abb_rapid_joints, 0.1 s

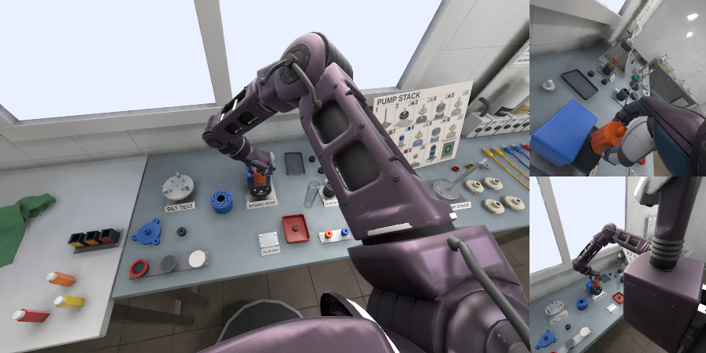R joints 107 6 -143 81 109 -81 162, 505 -132 135, 0 0 -100, -22 -98 0, 34, tips 13 15 104, 20 62 105, 5 61 106, -8 35 47, -18 35 43. Torso joints 765. Base. Head -18 52. Camera 124 -25 619, 58 -19 -79, -31 -95 0
MoveAbsJ [106.9,5.9,-143.4,81.1,109.2,-80.6,162.3], vmax, fine, tool0;
g_MoveTo 34.1;
Set_thumb [13.1,14.7,104.5];
Set_index [19.7,62.0,105.5];
Set_middle [4.8,60.9,105.9];
Set_ring [-8.4,35.5,47.4];
Set_little [-18.4,34.9,42.9];
Set_torso [764.7];
Set_base [0.0,0.0,0.0];
Set_head [-17.9,52.0];

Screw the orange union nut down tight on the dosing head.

MoveAbsJ [108.8,6.5,-144.0,87.2,102.7,-77.0,159.6], vmax, fine, tool0;
g_MoveTo 38.5;
Set_thumb [13.1,11.7,104.5];
Set_index [19.8,64.9,105.5];
Set_middle [4.8,63.9,105.9];
Set_ring [-8.5,35.6,47.2];
Set_little [-18.1,34.9,42.8];
Set_base [-0.1,0.0,0.0];
Set_head [-17.9,51.9];
